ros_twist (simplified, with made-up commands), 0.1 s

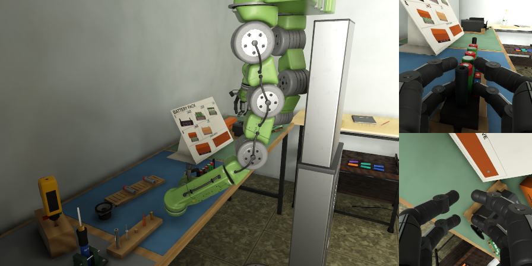R 358 -433 216, 26 -22 -94, 72 -61 34, 14, tips 18 -15 147, 18 15 146, -18 15 147, -18 -15 146. L 332 62 62, 17 -98 -5, -98 -17 0, 19, tips 19 17 145, 18 -18 146, -18 -17 146, -18 17 145. Base. Camera -221 1023 599, 48 -82 -30, -87 -50 -2

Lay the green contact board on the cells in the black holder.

right_twist: {linear: {x: 0.000, y: 0.000, z: 0.000}, angular: {x: 0.00, y: 0.00, z: 0.00}}
right_gripper: {position: 0.015}
right_thumb: {thumb_x: 0.000, thumb_y: 0.000, thumb_z: 0.000}
right_index: {index_x: 0.000, index_y: 0.000, index_z: 0.000}
right_middle: {middle_x: 0.000, middle_y: 0.000, middle_z: 0.000}
right_ring: {ring_x: 0.000, ring_y: 0.000, ring_z: 0.000}
left_twist: {linear: {x: -0.002, y: 0.001, z: 0.084}, angular: {x: 0.00, y: 0.00, z: 0.00}}
left_gripper: {position: 0.019}
left_thumb: {thumb_x: 0.000, thumb_y: 0.000, thumb_z: 0.000}
left_index: {index_x: 0.000, index_y: 0.000, index_z: 0.000}
left_middle: {middle_x: 0.000, middle_y: 0.000, middle_z: 0.000}
left_ring: {ring_x: 0.000, ring_y: 0.000, ring_z: 0.000}
cmd_vel: {linear: {x: 0.000, y: 0.000}, angular: {z: 0.00}}
